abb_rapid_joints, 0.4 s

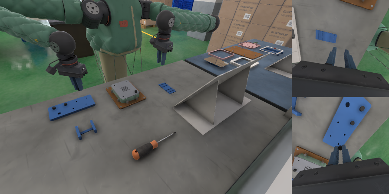R joints 41 106 -51 134 92 -75 -92, 445 -547 88, 0 0 -100, -82 -57 0, 12. L joints 85 19 -82 115 88 -98 -4, 588 -115 142, 0 0 -100, -99 17 0, 26. Torso joints 575. Camera 1042 -679 473, -54 54 -64, 69 72 3
T_ROB_R: MoveAbsJ [40.5,105.5,-51.1,134.1,91.5,-74.8,-92.2], vmax, fine, tool0;
T_ROB_R: g_MoveTo 12.2;
T_ROB_L: MoveAbsJ [85.2,19.1,-81.8,115.1,88.4,-97.8,-4.1], vmax, fine, tool0;
T_ROB_L: g_MoveTo 25.6;
Set_torso [574.5];

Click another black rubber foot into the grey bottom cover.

T_ROB_R: MoveAbsJ [40.0,92.3,-44.1,138.8,87.7,-85.8,-77.5], vmax, fine, tool0;
T_ROB_R: g_MoveTo 0.3;
T_ROB_L: MoveAbsJ [85.2,19.1,-81.7,115.1,88.4,-97.8,-4.1], vmax, fine, tool0;
